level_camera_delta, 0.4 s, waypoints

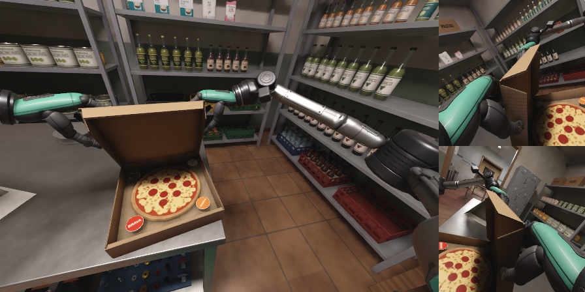R -57 199 385, -51 85 -16, -86 -51 8, 33, tips 15 13 124, 15 80 125, 6 44 75, -10 40 66, -22 39 60. L -256 195 306, 47 84 25, -55 51 -66, 33, tips 15 -14 124, 15 -80 125, 6 -44 74, -10 -40 66, -22 -39 60. Base. Head -20 25. Camera 1258, 4 57 82, 100 -6 0

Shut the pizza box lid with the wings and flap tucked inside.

R499506492499501500485t507509499i500500500m500499501r500500500l500500500 L504507495500500499486t502491499i500500500m500500500r500500500l501500500 B500500500
